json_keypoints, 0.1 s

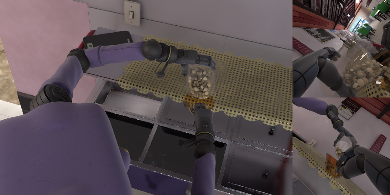R 529 234 1287, 29 71 -64, 25 60 77, 0, tips 17 36 105, 26 49 106, 7 49 106. L 574 359 1379, 59 -1 -81, -74 38 -55, 83, tips 16 16 101, 26 -97 104, 7 -97 104. Camera 44 -616 2379, 22 65 -73, 95 -30 2
{"right": {"points": [494.2, 149.4, 1363.8, 526.8, 228.3, 1278.9, 531.7, 240.2, 1294.2], "thumb": [16.9, 35.9, 104.6], "index": [26.3, 48.8, 106.2], "middle": [7.2, 48.8, 106.2]}, "left": {"points": [503.4, 360.3, 1476.5, 535.6, 378.2, 1351.3, 612.0, 338.8, 1407.3], "thumb": [16.4, 15.7, 101.5], "index": [26.3, -97.1, 103.6], "middle": [7.2, -97.0, 103.6]}}

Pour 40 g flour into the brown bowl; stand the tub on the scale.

{"right": {"points": [494.0, 148.7, 1364.2, 526.6, 227.7, 1279.3, 531.6, 239.9, 1295.1], "thumb": [20.7, 53.9, 96.6], "index": [26.3, 37.7, 102.0], "middle": [7.2, 34.2, 96.7]}, "left": {"points": [496.2, 342.4, 1478.7, 533.7, 372.2, 1357.4, 607.7, 327.5, 1412.6], "thumb": [16.8, -2.8, 106.2], "index": [26.3, -82.3, 106.3], "middle": [7.2, -89.3, 105.3]}}
